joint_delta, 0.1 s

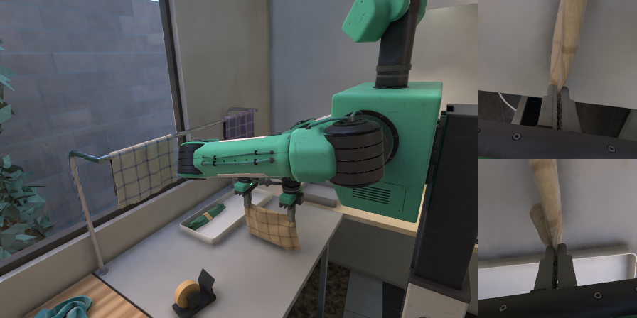R joints 67 22 -89 96 68 -88 -106, 538 -45 155, -1 -6 -100, -1 100 -6, 3. L joints 81 8 -114 118 68 -70 115, 338 -46 155, -1 -5 -100, 1 -100 5, 3. Torso joints 793. Base. Camera -40 773 730, 56 -75 -34, -81 -58 -5

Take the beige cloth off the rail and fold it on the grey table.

R494471487474485500504497 L488529483513466523502498 B500500500
